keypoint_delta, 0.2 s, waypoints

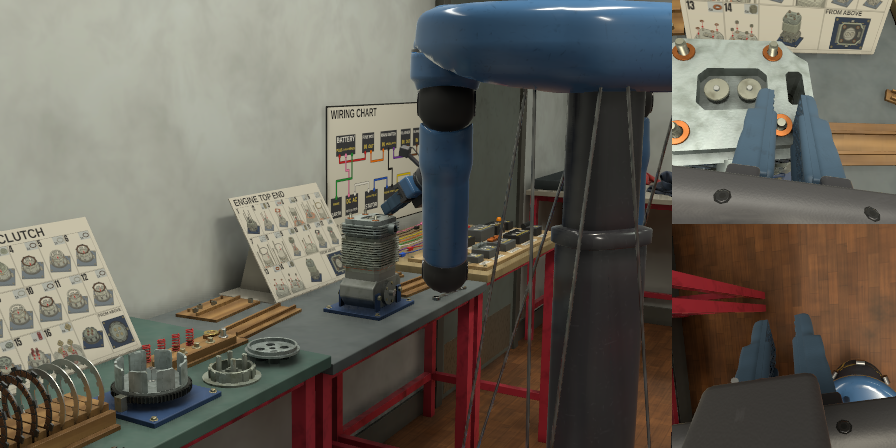R 653 425 2146, 7 86 51, 89 18 -42, 17. L 136 313 2116, -60 58 56, 68 0 73, 17. Base. Camera 1349, 0 17 99, 100 0 0

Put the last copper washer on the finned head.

R500500500 L500503499495500495505500506 B500500500
